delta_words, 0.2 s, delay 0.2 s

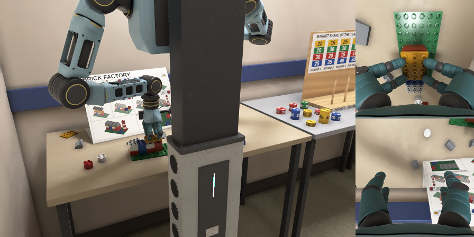R 51 254 1277, 0 100 0, -91 0 -41, 112, tips 19 -66 131, 19 66 131, -19 66 131, -19 -66 131. L -106 459 1000, 0 100 1, 29 1 -96, 28, tips 19 22 109, 19 -23 109, -19 -22 109, -19 22 109. Base. Camera 510, -1 35 94, 100 2 0

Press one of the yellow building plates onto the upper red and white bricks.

R right 0 L down 3 close 15t500495498i500507496m500507497r500494497 B500500500
